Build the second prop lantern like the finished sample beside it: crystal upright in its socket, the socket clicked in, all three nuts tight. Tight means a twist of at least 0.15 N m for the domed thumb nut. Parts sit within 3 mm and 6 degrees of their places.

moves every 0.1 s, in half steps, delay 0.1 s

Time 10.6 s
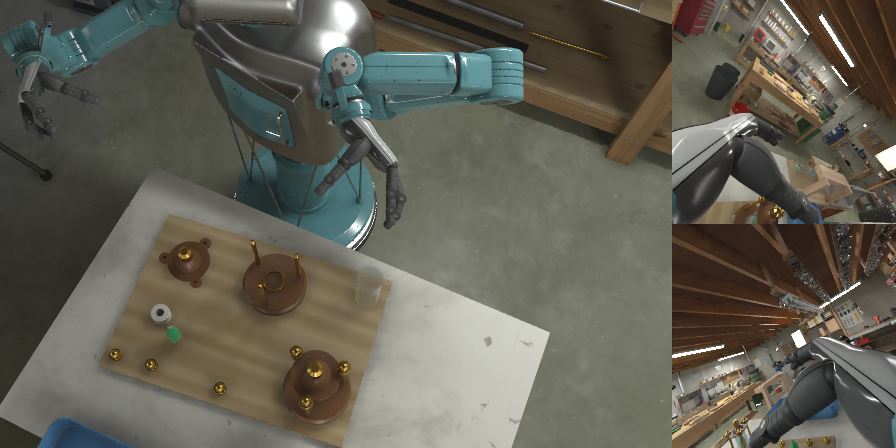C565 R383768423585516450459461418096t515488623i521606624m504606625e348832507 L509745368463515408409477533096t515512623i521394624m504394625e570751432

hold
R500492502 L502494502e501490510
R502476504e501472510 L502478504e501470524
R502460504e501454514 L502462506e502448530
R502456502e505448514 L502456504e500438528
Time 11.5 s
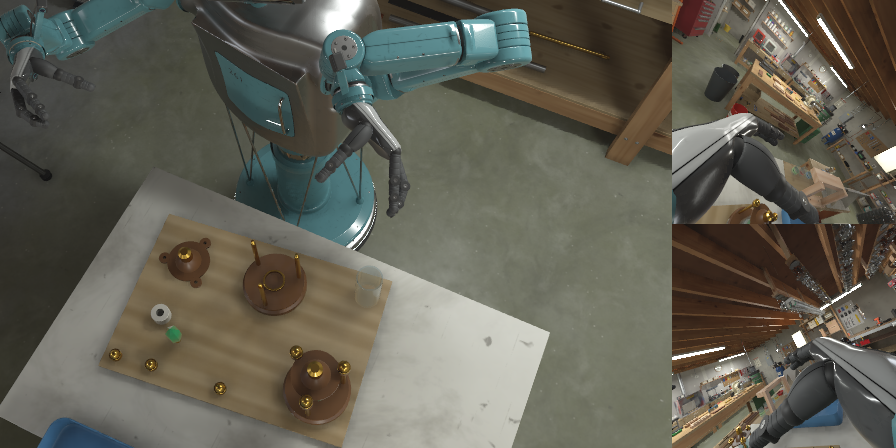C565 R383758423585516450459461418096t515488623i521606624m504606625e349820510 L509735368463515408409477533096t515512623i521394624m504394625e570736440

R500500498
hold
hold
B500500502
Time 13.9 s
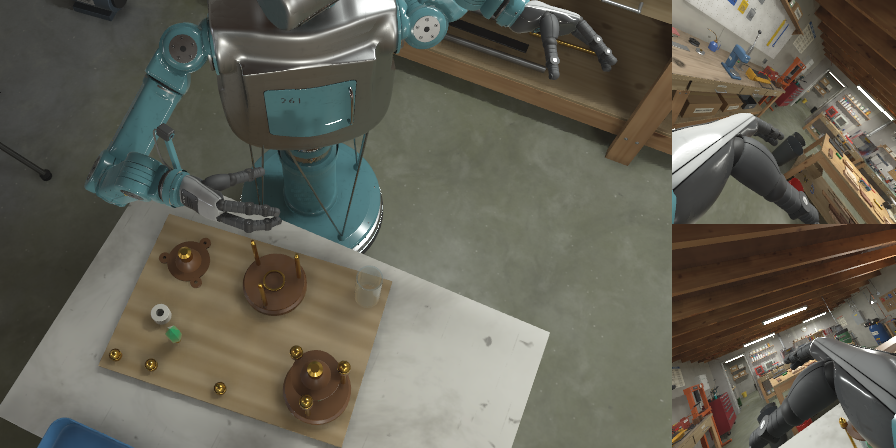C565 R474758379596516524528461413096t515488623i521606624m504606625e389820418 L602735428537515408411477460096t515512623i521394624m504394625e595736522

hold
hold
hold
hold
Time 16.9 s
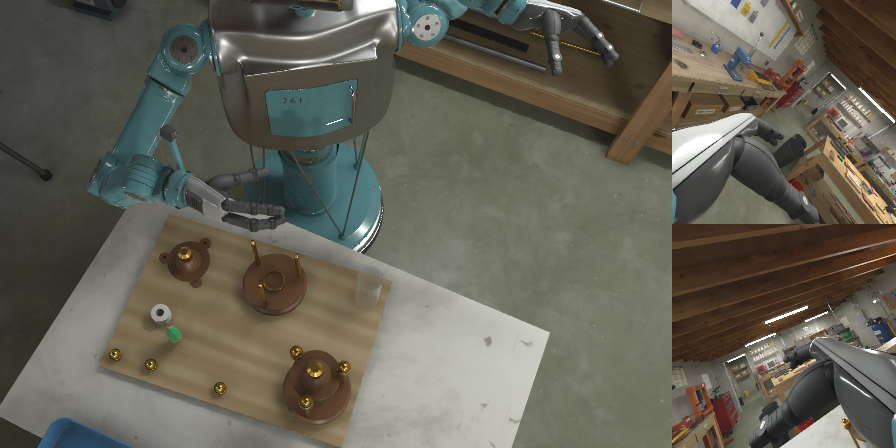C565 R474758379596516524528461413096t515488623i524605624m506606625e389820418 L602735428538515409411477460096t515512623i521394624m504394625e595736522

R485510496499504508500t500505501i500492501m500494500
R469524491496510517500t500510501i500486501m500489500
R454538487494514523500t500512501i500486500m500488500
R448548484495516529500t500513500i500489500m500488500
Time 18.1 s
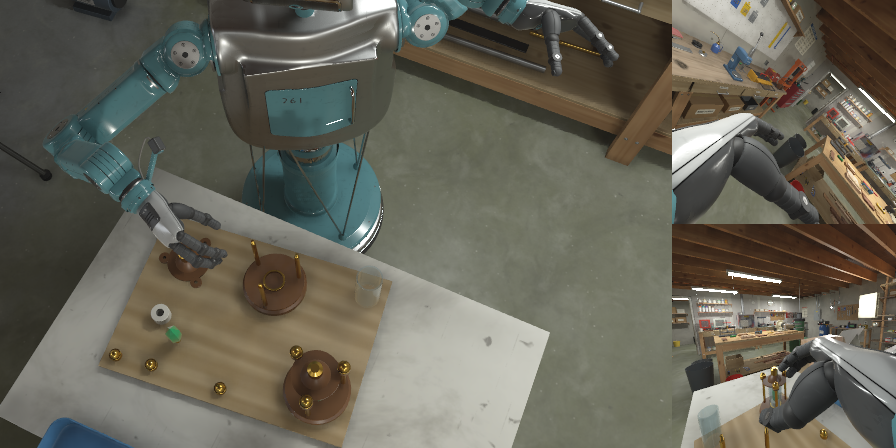C565 R447787369576564495519469407058t515511624i524584625m506585625e367812434 L602735428538515409411477460096t515512623i521394624m504394625e595736522

R452560483506518532500
R454560483506518532500
R454560483506518532500
R454560483508518531500
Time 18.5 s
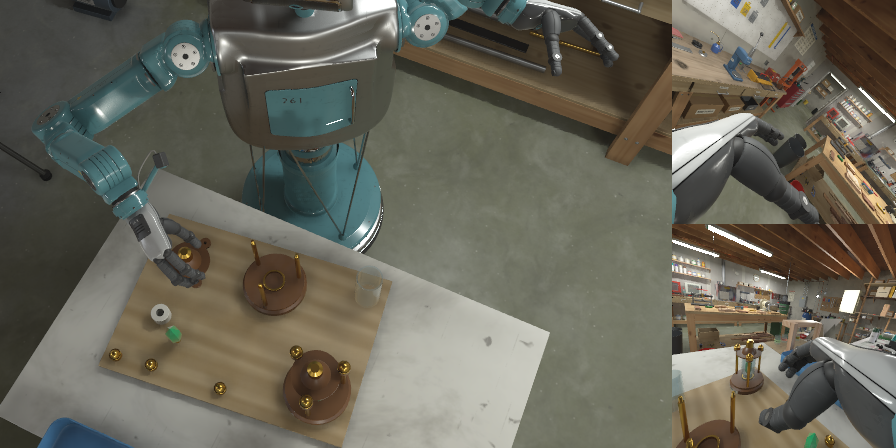C565 R436801365558580488513476404060t515509624i524585625m506585625e363808439 L602735428538515409411477460096t515512623i521394624m504394625e595736522

R456562483510518531500
R456562481510518531500
R458562481510518531500
R458562483510518531500
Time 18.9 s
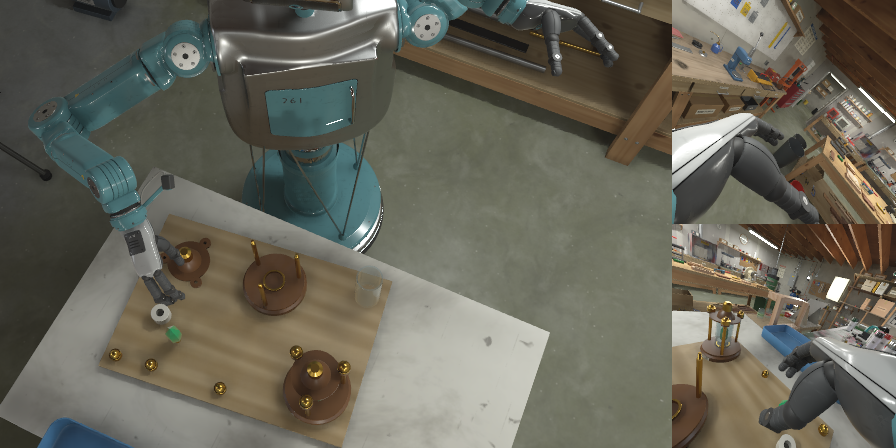C565 R425816361534593488503486401061t515509624i524585625m506585625e362806440 L602735428538515409411477460096t515512623i521394624m504394625e595736522

R460566482511518529500
R460566482513518529500
R462568484513518529500
R468566485513516527500
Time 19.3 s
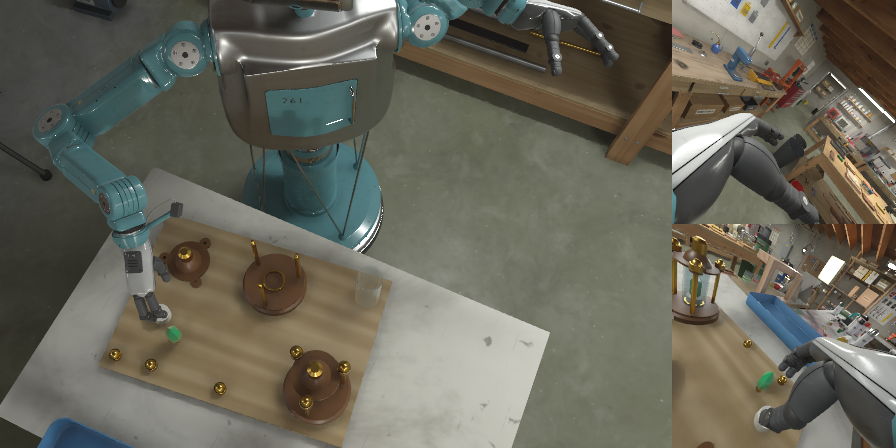C565 R416829358515599493494494400061t515509624i524585625m506585625e364808438 L602735428538515409411477460096t515512623i521394624m504394625e595736522

R477556489513514523500
R487542493510510517500
R496522496
hold
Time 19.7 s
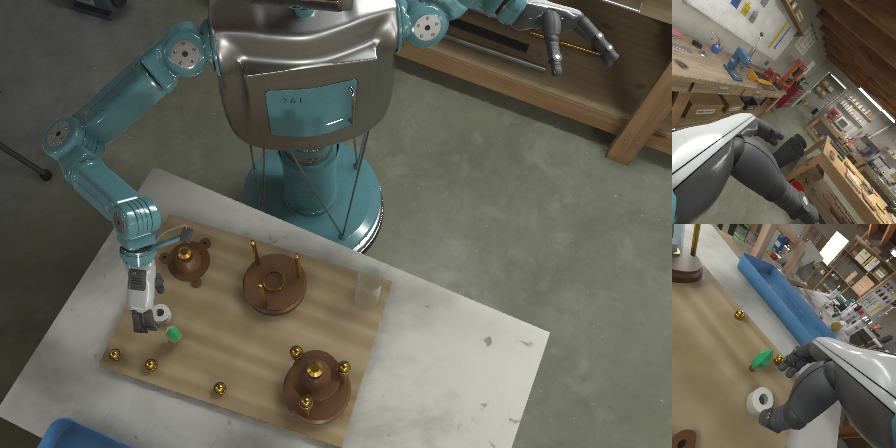C565 R411840356500600500485500401061t515509624i524585625m506585625e368812433 L602735428538515409411477460096t515512623i521394624m504394625e595736522

hold
hold
R498516502t500503500i500497500m500497500
R496532504t500505500i500495500m500495500
R496542504i500495500m500495500
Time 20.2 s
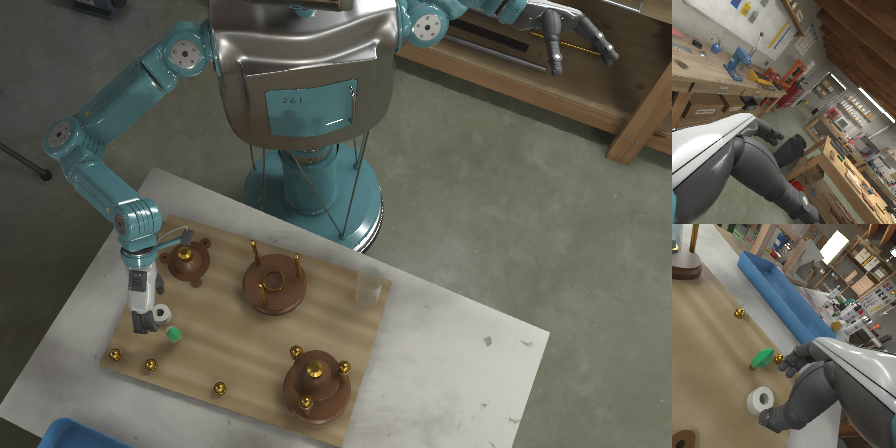C565 R411841356500600500485500401060t515510624i524584625m506585625e368812434 L602735428538515409411477460096t515512623i521394624m504394625e595736522

R498542502t500504500i500495500m500495500
R498534500t500504500i500495500m500495500
R500524500t500504500i500495500m500495500
R500512500t500504500i500495500m500495500
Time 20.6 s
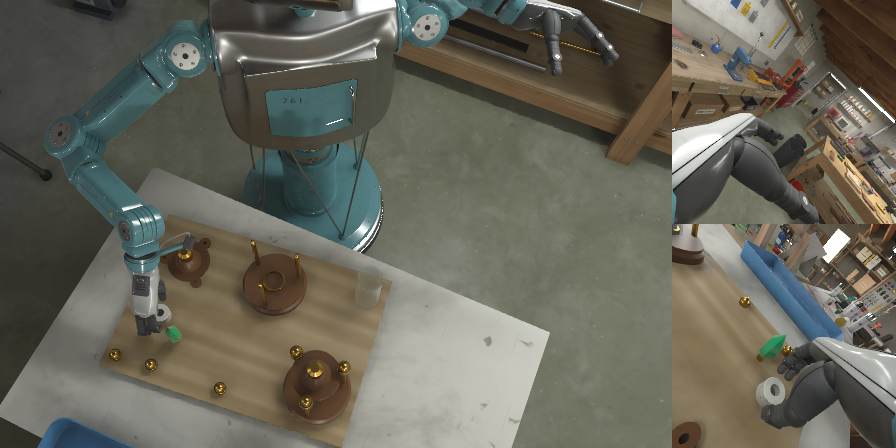C565 R410849357500600500485500401048t515515624i524578625m506578625e367814436 L602735428538515409411477460096t515512623i521394624m504394625e595736522

R500504500t500504500i500495500m500495500
Rt500504500i500495500m500495500
Rt500504500i500495500m500495500
Rt500504500i500495500m500495500
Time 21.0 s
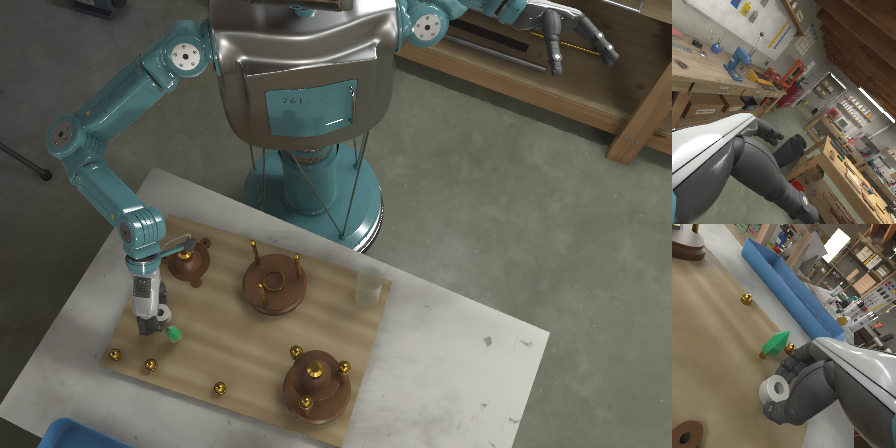C565 R411851357500600500485500401036t516520625i524571625m506571625e367815437 L602735428538515409411477460096t515512623i521394624m504394625e595736522

R500498500t499500500i500499500m500495500
R500492500t500501500i500499500m500499500
R500484500t501513497i499494498m500495498
R500472500t502526493i499488497m500491496
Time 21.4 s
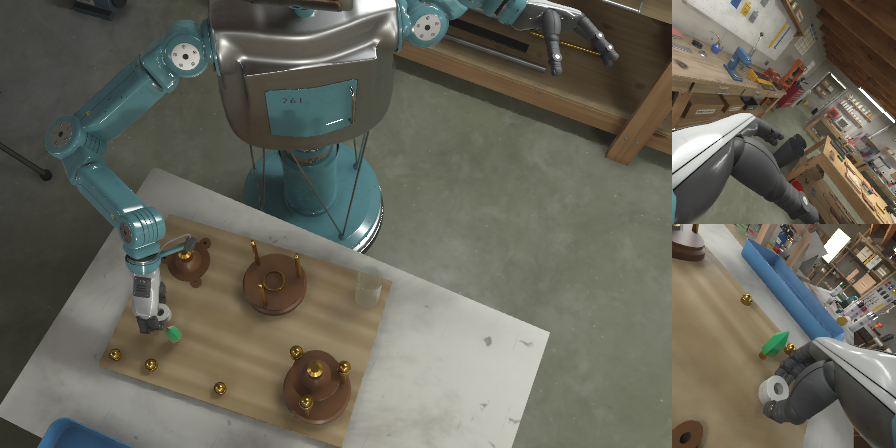C565 R411850357500600500485500401034t515520625i524569626m506568626e367815436 L602735428538515409411477460096t515512623i521394624m504394625e595736522

R500462500m500490496
R500462500i499487497m500489496
R500470500
R500484500
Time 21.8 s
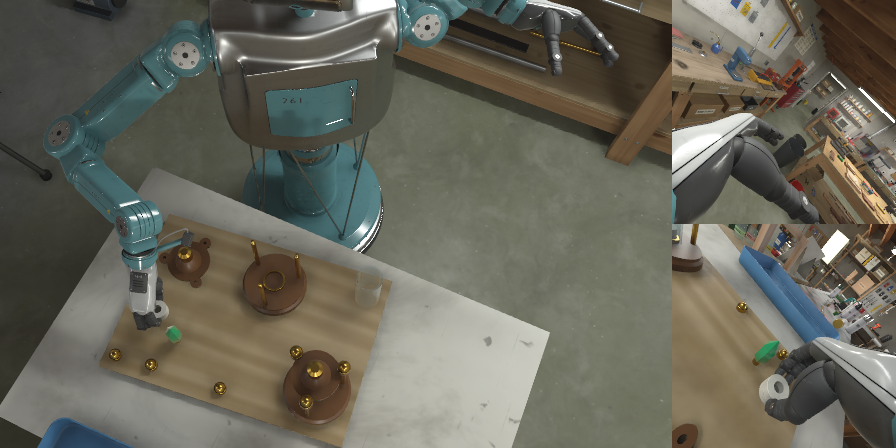C565 R410843357500600500485500401030t515523624i525569625m506567625e367812435 L602735428538515409411477460096t515512623i521394624m504394625e595736522

hold
hold
hold
R502476502500492500500
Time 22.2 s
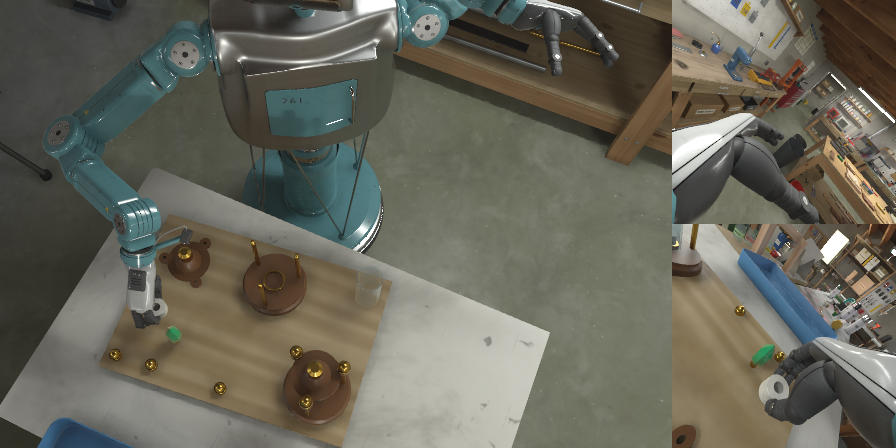C565 R410841357500600500485500401030t515523624i525568625m506567625e367812435 L602735428538515409411477460096t515512623i521394624m504394625e595736522

R506448503500482500500
R517426506500472500500
R529416509500466500500t503524493
R542412511500464498500
